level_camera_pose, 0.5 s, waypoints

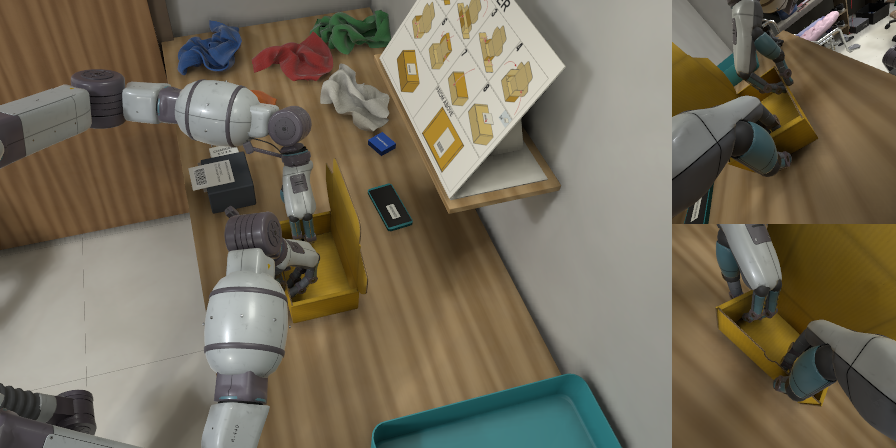R -108 1193 792, -20 98 -10, 86 22 46, 0, tips 26 45 153, 29 68 153, 6 63 152. L -92 1216 963, 0 100 0, -28 0 96, 9, tips 21 -49 152, 30 -78 154, 6 -79 154. Base. Camera 1239, 0 78 63, 100 0 0
R473798448480598490586522546000t500500500i500500500m500500500 L477804491500600500472500596009t500500500i500500500m500500500 B500500500

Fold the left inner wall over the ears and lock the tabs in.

R473793448480597490586522546031t496486500i501517501m500521502 L477804491500600500472500596032t500515501i500491501m500493501
